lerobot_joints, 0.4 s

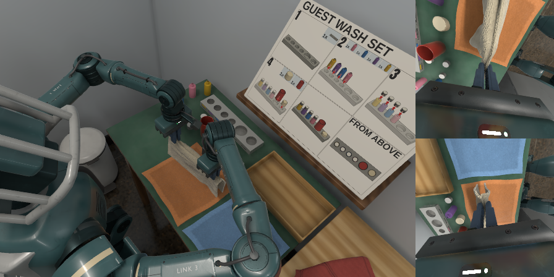R joints 111 41 -102 104 -74 88 -28, 440 -161 181, -1 0 -100, -100 0 1, 6. L joints 97 18 -84 93 98 -98 -15, 440 23 181, 0 0 -100, -100 1 0, 5. Torso joints 281. Base. Camera 119 -426 939, 43 40 -81, 72 -69 4
{"right_j1.pos": 111.3, "right_j2.pos": 40.9, "right_j3.pos": -101.8, "right_j4.pos": 104.4, "right_j5.pos": -73.6, "right_j6.pos": 88.4, "right_j7.pos": -28.4, "right_grip.pos": 6, "left_j1.pos": 97.4, "left_j2.pos": 18.0, "left_j3.pos": -84.3, "left_j4.pos": 93.0, "left_j5.pos": 97.6, "left_j6.pos": -97.7, "left_j7.pos": -14.7, "left_grip.pos": 5, "t1.pos": 280.8, "forward.pos": 0.0, "left.pos": 0.0, "turn_left.pos": 0.0}

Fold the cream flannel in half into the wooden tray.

{"right_j1.pos": 111.3, "right_j2.pos": 40.7, "right_j3.pos": -101.9, "right_j4.pos": 104.3, "right_j5.pos": -73.6, "right_j6.pos": 88.5, "right_j7.pos": -28.2, "right_grip.pos": 4, "left_j1.pos": 97.4, "left_j2.pos": 18.1, "left_j3.pos": -84.3, "left_j4.pos": 93.1, "left_j5.pos": 97.6, "left_j6.pos": -97.9, "left_j7.pos": -14.8, "left_grip.pos": 0, "t1.pos": 280.8, "forward.pos": 20.4, "left.pos": -63.3, "turn_left.pos": -2.9}
